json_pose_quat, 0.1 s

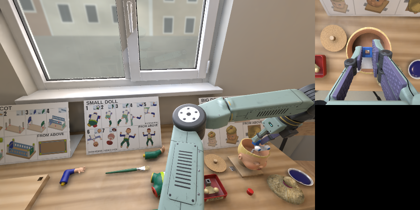R 780 -236 191, 32 18 -93, 47 -88 0, 17. Base. Head 20 28. Camera 242 31 575, 83 30 -47, 34 -94 0
{"arm": {"position": [0.780, -0.236, 0.191], "rotation": [0.047, -0.953, -0.240, -0.179], "gripper": 0.017}, "base": [0.000, 0.000, 0.000], "head": [0.351, 0.489]}

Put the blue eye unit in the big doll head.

{"arm": {"position": [0.779, -0.239, 0.186], "rotation": [0.044, -0.953, -0.240, -0.179], "gripper": 0.000}, "head": [0.349, 0.488]}
